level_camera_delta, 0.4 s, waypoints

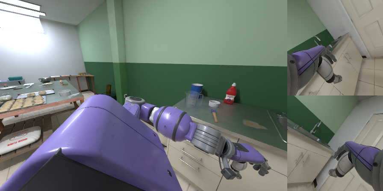R 474 365 -158, 61 78 14, 75 -63 19, 42, tips 15 19 125, 21 75 125, 4 76 125, -13 76 122. L 363 365 218, 39 92 0, -92 39 0, 52, tips 15 -14 124, 21 -80 125, 4 -80 125, -13 -81 122. Base. Head 80 20. Camera 1347, 0 34 94, 100 0 0

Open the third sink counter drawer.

R499500500500500500500t500500500i500500500m500500500r500500500 L500500500500500500501t500500500i500500500m500500500r500500500 B521567631
